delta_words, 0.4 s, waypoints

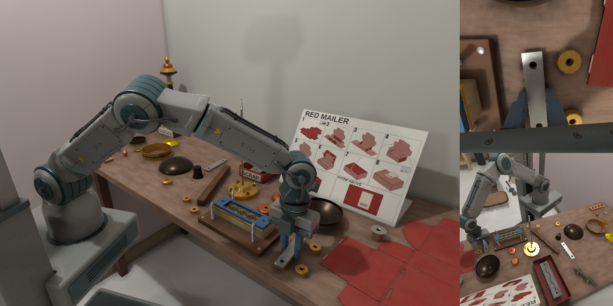R 137 513 559, -1 100 0, 79 0 -62, 24. Base. Camera 528, -1 40 92, 100 3 0

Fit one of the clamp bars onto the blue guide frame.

R left 7 up 74 away 8 cw 1 close 24
